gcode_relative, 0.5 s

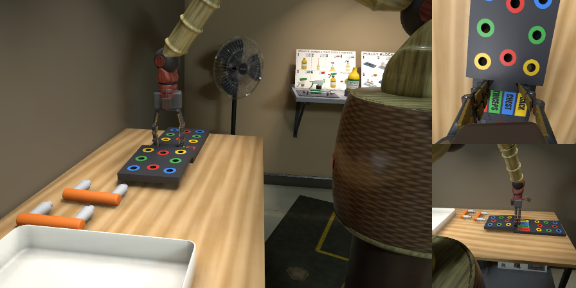R 736 -143 63, -2 0 -100, 95 30 -1, 69. Base. Camera 278 953 444, 24 -92 -31, -96 -27 3

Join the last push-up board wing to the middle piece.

G91 G1 X2.2 Y0.5 Z-8.5 A0.0 B0.0 C0.0 S61.1
